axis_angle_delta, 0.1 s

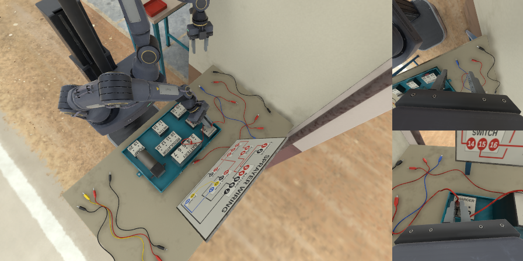R 504 180 66, 67 18 -72, 26 -96 0, 10. L 231 387 219, 18 -10 -98, 50 87 0, 50. Base. Camera 689 -186 946, -22 31 -93, 73 68 5

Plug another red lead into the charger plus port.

right position: -0.1 0.0 -1.4; rotation: -0.28 0.95 0.10 0.8; gripper: 0.0
left position: 0.0 0.0 0.0; rotation: 0.63 0.77 -0.12 0.1
base: 0.0 0.0 0.0
